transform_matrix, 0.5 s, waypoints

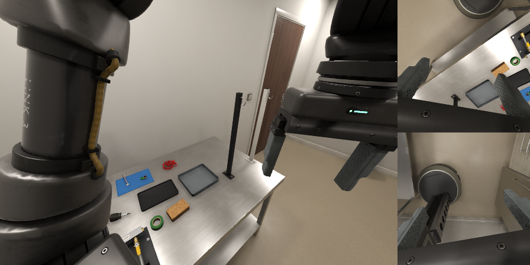R 322 -389 539, 0 0 -100, 0 -100 0, 110. L 344 19 557, -1 3 -100, -41 91 3, 95. Base. Head 37 27. Camera 123 56 705, 71 54 -45, 61 -80 0
right matrix: 1.000 0.000 0.000 0.322 0.000 -1.000 0.001 -0.389 0.000 -0.001 -1.000 0.539; gripper: 0.110
left matrix: -0.914 -0.406 -0.008 0.344 -0.406 0.914 0.032 0.019 -0.006 0.033 -0.999 0.557; gripper: 0.095
base: 0.000 0.000 0.000
head: 0.651 0.468

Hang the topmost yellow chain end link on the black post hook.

right matrix: 1.000 0.000 0.000 0.321 0.000 -1.000 0.000 -0.389 0.000 0.000 -1.000 0.538
left matrix: -0.505 -0.863 -0.016 0.387 -0.861 0.503 0.078 0.123 -0.059 0.054 -0.997 0.463; gripper: 0.086
